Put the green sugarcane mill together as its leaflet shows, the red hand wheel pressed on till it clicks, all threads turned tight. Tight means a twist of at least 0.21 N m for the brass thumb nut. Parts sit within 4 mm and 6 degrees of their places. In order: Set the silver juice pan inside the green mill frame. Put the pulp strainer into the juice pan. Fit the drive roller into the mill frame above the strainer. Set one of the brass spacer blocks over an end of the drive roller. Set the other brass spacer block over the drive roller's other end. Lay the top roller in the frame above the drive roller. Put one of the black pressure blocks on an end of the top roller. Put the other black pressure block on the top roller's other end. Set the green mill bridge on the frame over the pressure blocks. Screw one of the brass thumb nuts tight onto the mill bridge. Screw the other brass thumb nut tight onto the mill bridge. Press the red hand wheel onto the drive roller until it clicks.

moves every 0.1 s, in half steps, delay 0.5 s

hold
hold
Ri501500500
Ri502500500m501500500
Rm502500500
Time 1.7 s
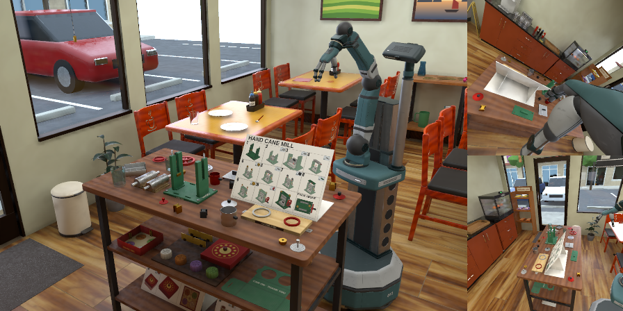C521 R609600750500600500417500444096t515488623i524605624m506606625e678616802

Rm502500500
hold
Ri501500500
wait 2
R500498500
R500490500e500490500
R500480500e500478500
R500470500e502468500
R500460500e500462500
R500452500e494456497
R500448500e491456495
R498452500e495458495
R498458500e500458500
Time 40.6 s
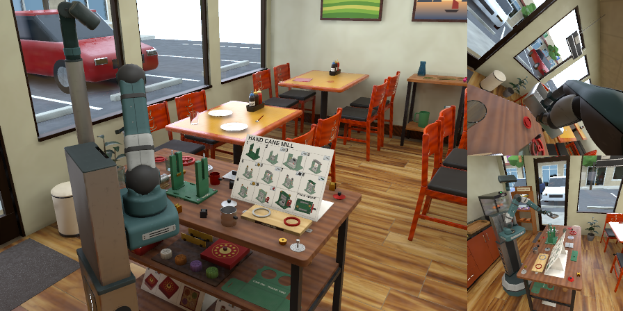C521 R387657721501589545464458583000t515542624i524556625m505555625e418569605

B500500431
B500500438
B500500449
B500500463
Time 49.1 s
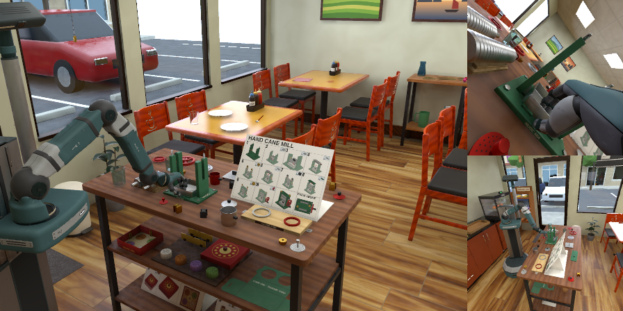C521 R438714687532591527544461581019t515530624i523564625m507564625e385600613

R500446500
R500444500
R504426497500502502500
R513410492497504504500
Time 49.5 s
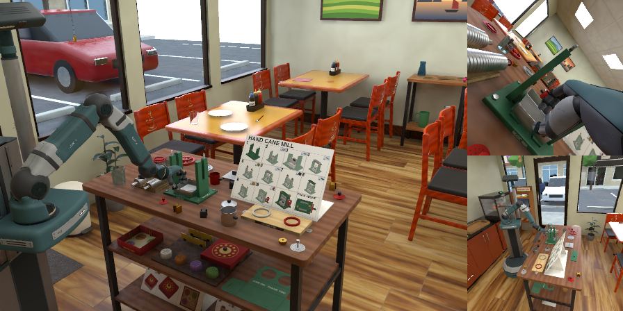C521 R438702687532591527544461581025t515525624i523566625m507566625e382591608

R529408480495508505500
R547418468493512509500
R560436460492516511500
R569454453492518513500
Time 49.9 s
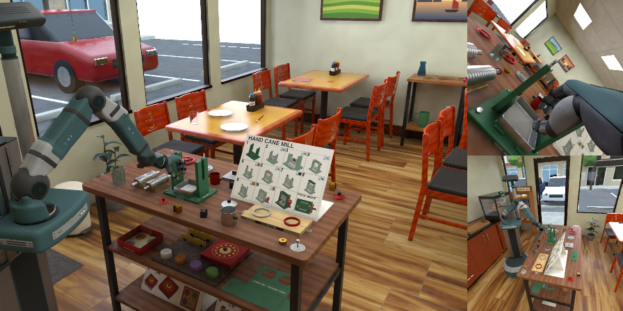C521 R438690687532591527544461581024t515527625i523566625m507566625e378583602

R569466453492518513500
R567474454490516513500
R567474454492516513500
R567474454492516513500
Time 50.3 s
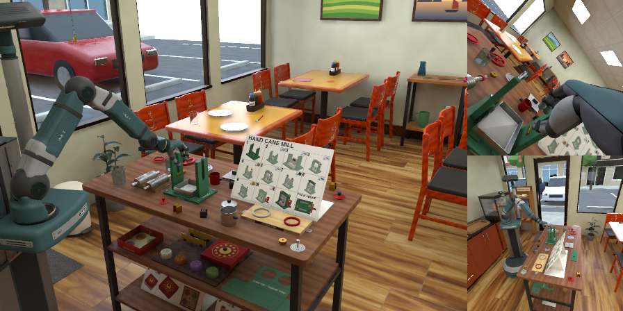C521 R445672682528593521551466579024t515527625i523566625m507566625e375575593

R567474452492516513500
R565476452494516513500
R565474454494516513500
R567474454494516513500
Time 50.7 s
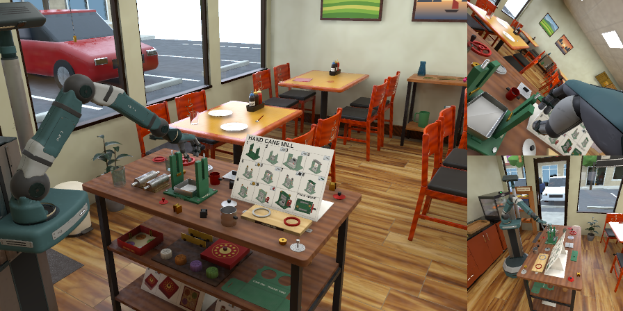C521 R458666672521597513564477573024t515527625i523566625m507566625e379574589

R567476452494516513500
R563476454494516511500
R551480463497512510500
R538486473497510508500
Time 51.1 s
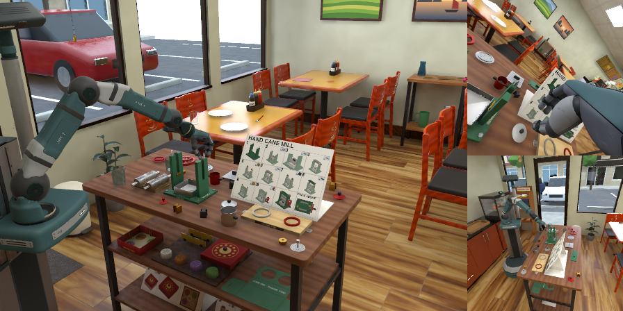C521 R471660663512599506574487566024t515527625i523566625m507566625e384576587

R522492483
R512496489
hold
R502498498500500500500
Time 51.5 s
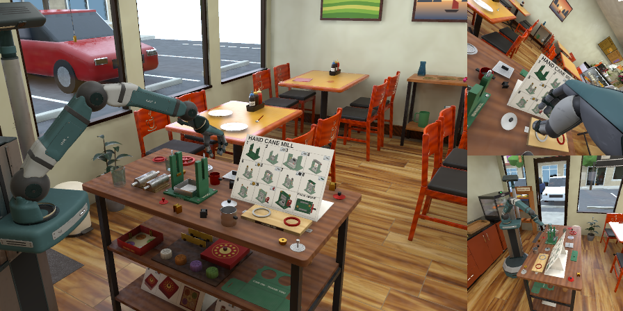C521 R484655653503600501582497557024t515527625i523566625m507566625e391581586

hold
R500500500
B500500501
B500500510
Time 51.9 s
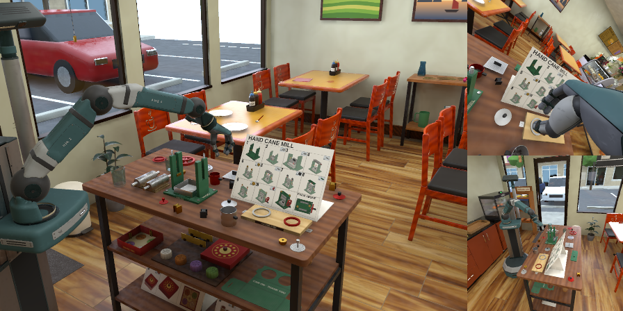C521 R488654650500600499584500554024t515527625i523566625m507566625e393582586

B500500527
R497500504 B500500545
B500500557
B500500563
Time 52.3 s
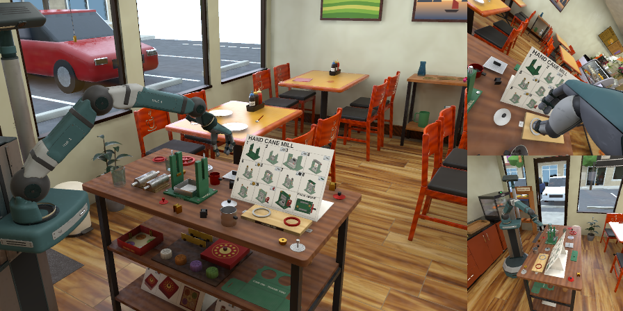C521 R488654650500600499584500554024t515527625i523566625m507566625e393582586

B500500563
R500500500 B500500556
B500500543
R500500498 B500500526
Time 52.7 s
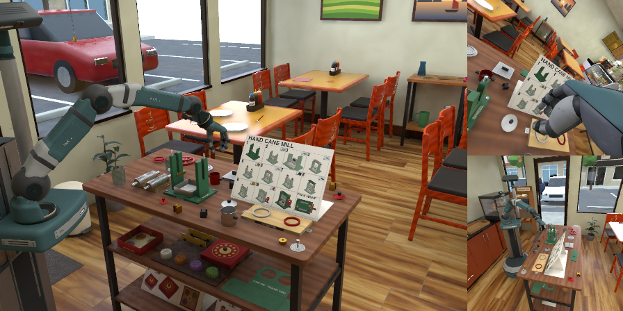C521 R479654665500600499579500562024t515527625i523566625m507566625e389582593

R503498496 B502500510
R503498496 B510500504
B523500507
B536500512
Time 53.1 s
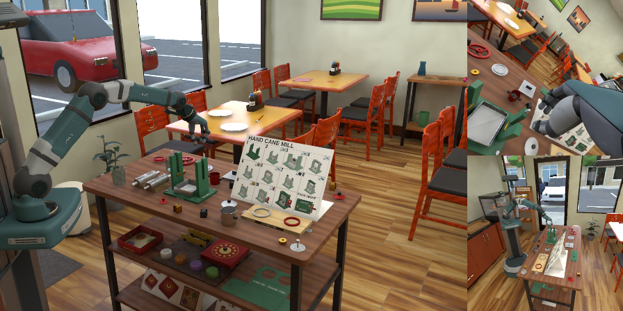C521 R457654690500600499567500575024t515527625i523566625m507566625e382583603

B546501516
B554501521
R500500502 B561501523
B565501524
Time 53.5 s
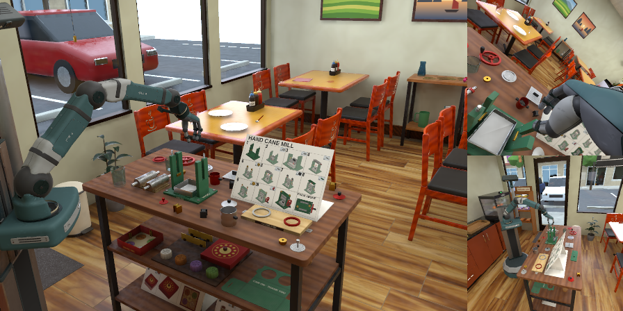C521 R455653695501600500564500577024t515527625i523566625m507566625e385582605

B566502525
B564502524
B559501521
B552501518
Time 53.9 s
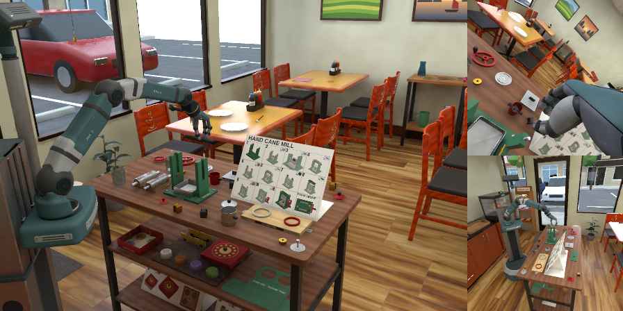C521 R468653704501600500560500580024t515527625i523566625m507566625e404582611

B543501516
B532500512
R496498497 B519500506
hold
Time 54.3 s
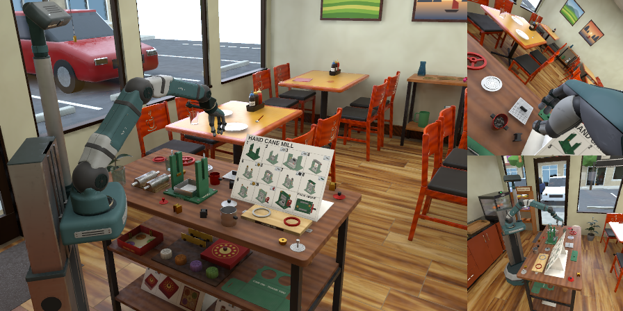C521 R484654718501600500554500584024t515527625i523566625m507566625e427583620

hold
hold
hold
hold
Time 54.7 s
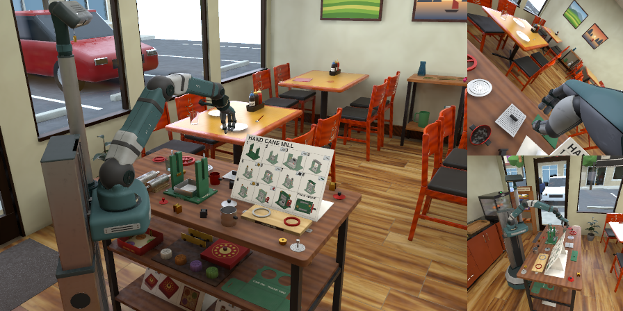C521 R494654727500600499550500586024t515527625i523566625m507566625e439582626

hold
hold
hold
R503518504
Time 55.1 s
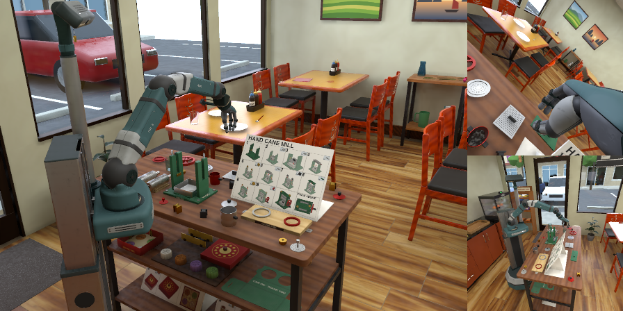C521 R494654727501600500550500587024t515527625i523566625m507566625e438582626

R507542509
R512572518
R515594524
R515606526
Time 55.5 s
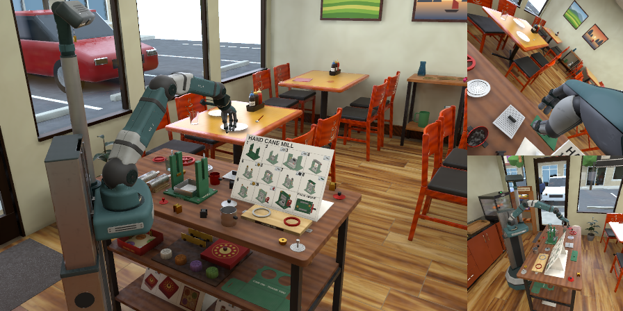C521 R494654727501600500550500587024t515527625i523566625m507566625e438582626

R515606526502502500500
R517604524
R517600524
R513582520
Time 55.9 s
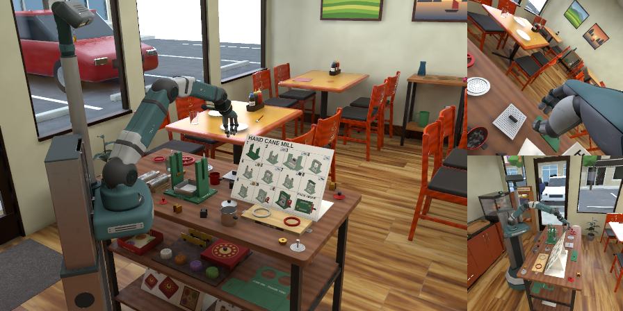C521 R496665729500600499550500587024t515527625i523566625m507566625e442589631

R508560513
R505532507
R502514502
R500504500
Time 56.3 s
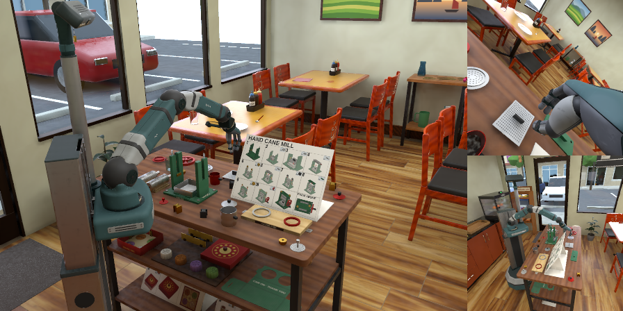C521 R499687735500600500551500586024t515527625i523566625m507566625e446604639

R500502500
hold
hold
R497512504
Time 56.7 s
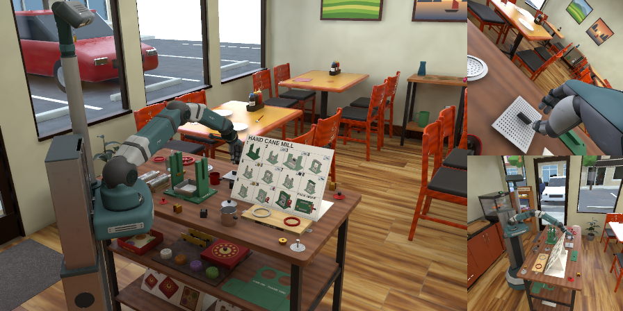C521 R501698738500600500551500586024t515527625i523566625m507566625e448611641

R497528508500500502500
R496544512
R494550511
R495548509
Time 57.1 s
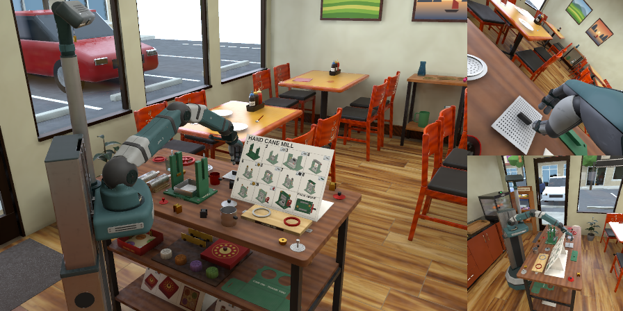C521 R501698738500600500551500586024t515527625i523566625m507566625e448611641

R497540506
R500532502
R500522500
R500512500
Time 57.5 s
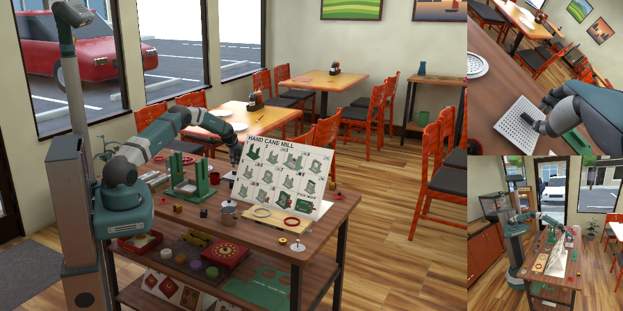C521 R500705740499600500551501586024t515527625i523566625m507566625e448617644

hold
hold
Rt500506500i500496500m500495500
hold
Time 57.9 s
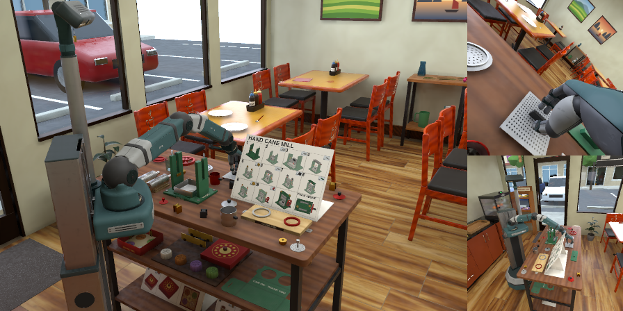C521 R500713741499600500551501586024t515527625i523566625m507566625e449623645

Ri500496500m500495500
Rt500505500i500495500m500495500
Rt500505500m500495500
Rt500505500i500495500m500495500
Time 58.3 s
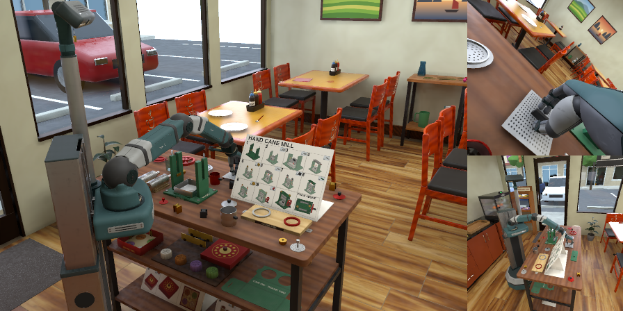C521 R500714741499600500551500586022t515528625i523565625m507565625e449623645

Rt500505500i500495500m500495500
Rt500505500i500495500m500495500
Rt500500499i500495500m500500499
Rt500507497i500497499m499497498
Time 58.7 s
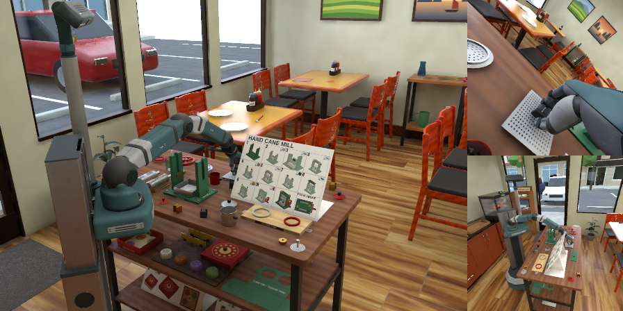C521 R500714741499600500551500586009t515535625i523559625m507559625e449623645

Rt501514494i499495497m499494496
Rt502521492i498493496m499491496
Rt502519493
Ri498492497
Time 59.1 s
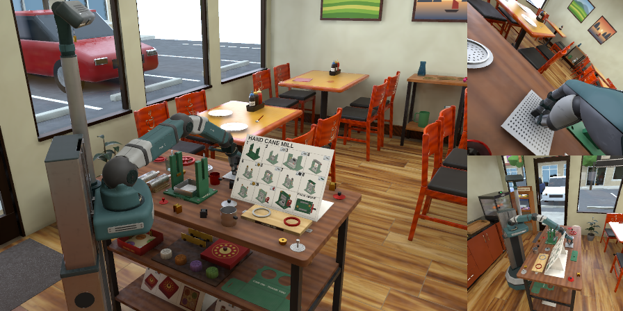C521 R500714741499600500551500586003t515537625i524555626m507555626e449623645

hold
hold
R500482500
R500464500
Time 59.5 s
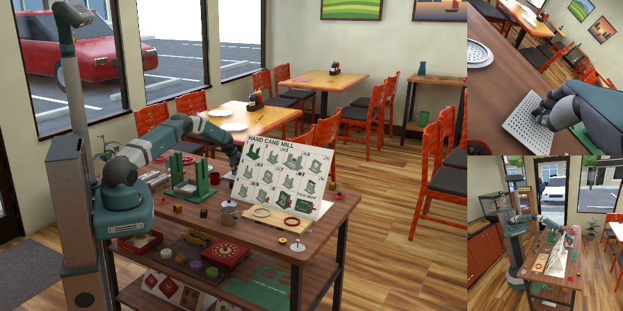C521 R500714741499600500551500586001t515539624i524555625m506555625e449623645

R500444498
R500434498
R500438500
R499450496
R491444481
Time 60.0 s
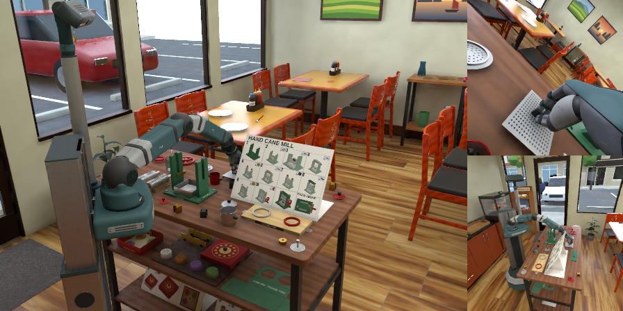C521 R500711741499600500551500586001t515540624i524556625m506555625e449621645

R483430461
R475424442500502500500
R471428430
R468430423
